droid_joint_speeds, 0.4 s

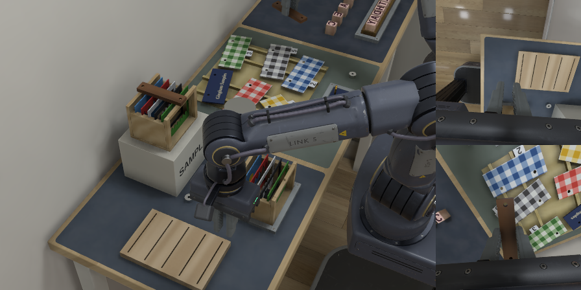R joints -14 26 -22 77 -11 77 19, 511 -289 174, 1 0 -100, 37 93 0, 23. L joints 77 0 45 91 -18 78 -120, 326 474 198, 0 0 -100, 100 0 0, 14. Torso joints 522. Base. Camera 54 1018 1027, 33 -62 -71, -89 -46 0

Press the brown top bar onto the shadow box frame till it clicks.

[-0.45, -0.10, 0.13, 0.37, -0.09, -0.10, 0.43, 1.00, 0.00, 0.00, 0.00, 0.00, 0.00, 0.00, 0.00, 0.87, 0.000, 0.000, 0.000, 0.000]
